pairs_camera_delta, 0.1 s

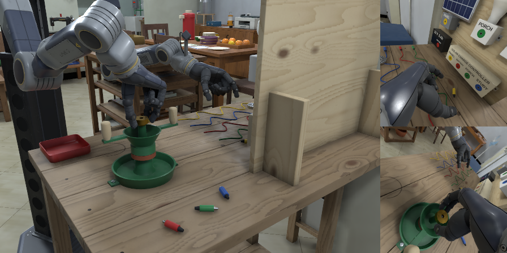R -109 -17 743, -1 94 35, 55 -29 78, 34, tips 16 21 124, 24 70 125, 5 71 125, -10 43 57, -22 41 51. L 98 -94 989, 28 83 -48, -94 13 -32, 50, tips 15 -2 125, 15 -92 125, 6 -43 75, -9 -40 66, -21 -39 60. Base. Camera 1209, 0 -93 -36

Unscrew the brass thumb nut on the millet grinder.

R: position x=-1 y=-1 z=+0 rotation rx=-0.3 ry=+27.6 rz=+10.1 grip=+5 thumb thumb_x=+0 thumb_y=-2 thumb_z=+0 index index_x=+0 index_y=+2 index_z=+0 middle middle_x=+0 middle_y=+2 middle_z=+0 ring ring_x=+0 ring_y=+0 ring_z=+3 little little_x=+1 little_y=-1 little_z=+4 | L: position x=-1 y=-1 z=+0 rotation rx=-0.1 ry=+0.0 rz=+0.0 grip=-1 thumb thumb_x=+0 thumb_y=+0 thumb_z=+0 index index_x=+0 index_y=+0 index_z=+0 middle middle_x=+0 middle_y=+1 middle_z=+0 ring ring_x=-1 ring_y=+0 ring_z=+0 little little_x=+0 little_y=+1 little_z=-1 | base forward=+0 left=+0 turn_left=+0.0
